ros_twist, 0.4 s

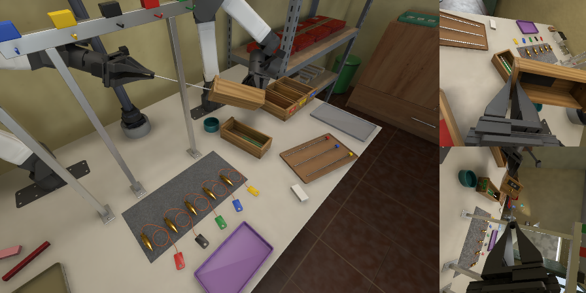R 99 77 1022, 69 67 -28, 2 38 93, 10. L 277 359 916, 59 -62 -52, -54 -78 33, 7. Camera 650 -97 1301, -54 41 -74, 62 78 -2

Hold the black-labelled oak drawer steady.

right_twist: {linear: {x: 0.024, y: 0.035, z: -0.016}, angular: {x: 0.00, y: -0.02, z: 0.01}}
right_gripper: {position: 0.006}
left_twist: {linear: {x: 0.000, y: 0.000, z: 0.000}, angular: {x: 0.00, y: 0.00, z: 0.00}}
left_gripper: {position: 0.000}
